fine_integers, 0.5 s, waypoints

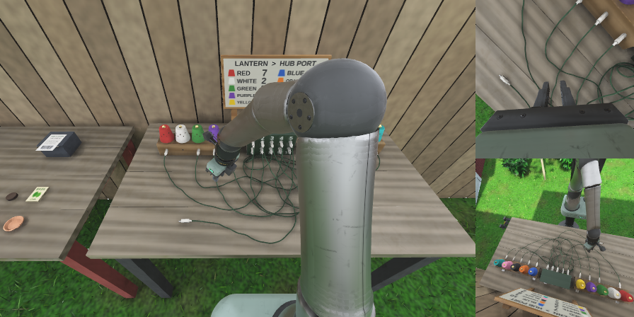R 497 220 118, 19 23 -95, 77 -63 0, 22. Base. Head 0 46. Camera 13 150 704, 70 0 -72, 0 -100 0
49699,22025,11788,-26965,-12792,-4144,2170,0,0,0,1,7987

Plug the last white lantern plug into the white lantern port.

38690,32644,7551,-21610,-19223,-3641,2170,2,7,-4,-1,7988
